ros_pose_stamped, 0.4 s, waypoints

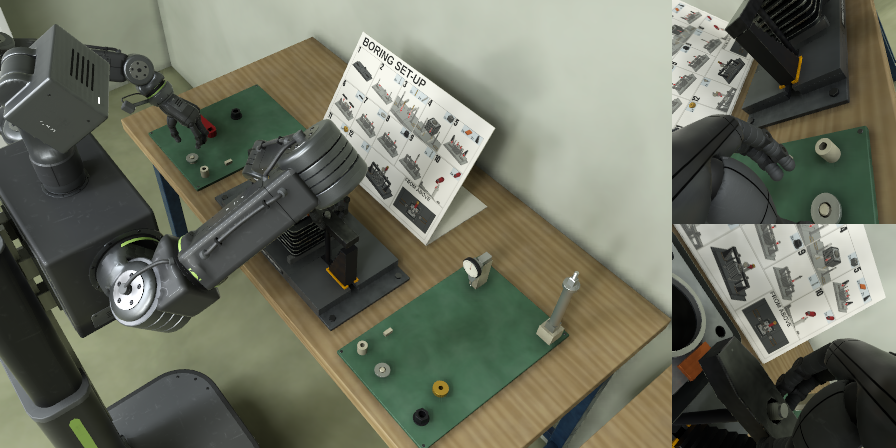R 464 -109 162, 2 -36 -93, 100 0 2, 27, tips 11 19 104, 20 58 106, 5 59 105, -8 36 47, -18 35 43. L 396 355 66, 1 -2 -100, -57 82 -3, 41, tips 12 -12 105, 20 -66 106, 6 -66 105, -8 -34 56, -18 -32 50. Base. Camera -61 -804 1162, 40 51 -76, 79 -61 0
right_pose: {position: {x: 0.4637, y: -0.1094, z: 0.1624}, orientation: {x: 0.695, y: 0.695, z: -0.122, w: 0.136}}
right_gripper: {position: 0.0267}
right_thumb: {thumb_x: 0.0112, thumb_y: 0.0190, thumb_z: 0.1043}
right_index: {index_x: 0.0201, index_y: 0.0579, index_z: 0.1059}
right_middle: {middle_x: 0.0054, middle_y: 0.0586, middle_z: 0.1055}
right_ring: {ring_x: -0.0084, ring_y: 0.0362, ring_z: 0.0473}
right_little: {little_x: -0.0179, little_y: 0.0349, little_z: 0.0431}
left_pose: {position: {x: 0.3959, y: 0.3554, z: 0.0662}, orientation: {x: -0.299, y: 0.954, z: -0.013, w: 0.002}}
left_gripper: {position: 0.0413}
left_thumb: {thumb_x: 0.0123, thumb_y: -0.0121, thumb_z: 0.1045}
left_index: {index_x: 0.0199, index_y: -0.0660, index_z: 0.1056}
left_middle: {middle_x: 0.0057, middle_y: -0.0662, middle_z: 0.1052}
left_ring: {ring_x: -0.0081, ring_y: -0.0336, ring_z: 0.0556}
left_little: {little_x: -0.0177, little_y: -0.0325, little_z: 0.0497}
base: {forward: 0.0000, left: 0.0000, turn_left: 0.000}

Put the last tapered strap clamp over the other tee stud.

right_pose: {position: {x: 0.4635, y: -0.1096, z: 0.1513}, orientation: {x: 0.695, y: 0.695, z: -0.123, w: 0.136}}
right_gripper: {position: 0.0118}
right_thumb: {thumb_x: 0.0131, thumb_y: 0.0400, thumb_z: 0.0984}
right_index: {index_x: 0.0186, index_y: 0.0462, index_z: 0.1029}
right_middle: {middle_x: 0.0045, middle_y: 0.0489, middle_z: 0.1013}
right_ring: {ring_x: -0.0086, ring_y: 0.0356, ring_z: 0.0469}
right_little: {little_x: -0.0175, little_y: 0.0349, little_z: 0.0430}
left_pose: {position: {x: 0.3957, y: 0.3547, z: 0.0666}, orientation: {x: -0.301, y: 0.954, z: -0.014, w: 0.002}}
left_gripper: {position: 0.0418}
left_thumb: {thumb_x: 0.0122, thumb_y: -0.0124, thumb_z: 0.1045}
left_index: {index_x: 0.0199, index_y: -0.0658, index_z: 0.1055}
left_middle: {middle_x: 0.0057, middle_y: -0.0661, middle_z: 0.1052}
left_ring: {ring_x: -0.0082, ring_y: -0.0337, ring_z: 0.0557}
left_little: {little_x: -0.0175, little_y: -0.0324, little_z: 0.0496}
base: {forward: -0.0004, left: -0.0009, turn_left: 0.000}
